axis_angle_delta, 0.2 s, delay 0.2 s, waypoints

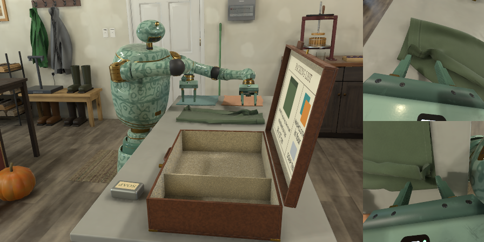R 313 121 67, 7 -14 -99, -89 -45 0, 60. L 665 216 67, 33 -69 -65, -90 -43 0, 60. Base. Camera 1344 -1439 546, -55 78 -31, 83 56 -4

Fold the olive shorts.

right position: 0.4 -0.4 1.6; rotation: 0.93 0.36 0.00 2.7
left position: -1.0 0.9 1.5; rotation: 0.90 0.43 0.00 6.7
base: 0.0 0.0 0.0
